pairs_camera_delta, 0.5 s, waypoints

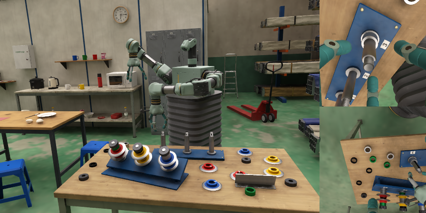R -182 -203 1819, 5 98 21, 70 12 -70, 142, tips 0 -82 147, 71 41 147, -71 41 147. L -16 131 1568, 5 98 22, -70 -12 70, 66, tips 0 41 147, 35 -21 147, -36 -21 147. Base. Camera 647, -5 -98 -21

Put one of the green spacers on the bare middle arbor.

R: position x=-1 y=+0 z=+0 rotation rx=+0.0 ry=+0.0 rz=-0.1 | L: position x=-126 y=+131 z=+26 rotation rx=-0.1 ry=+0.0 rz=+0.0 thumb thumb_x=+0 thumb_y=+0 thumb_z=+0 index index_x=+0 index_y=+0 index_z=+0 middle middle_x=+0 middle_y=+0 middle_z=+0 | base forward=+0 left=+0 turn_left=+0.0
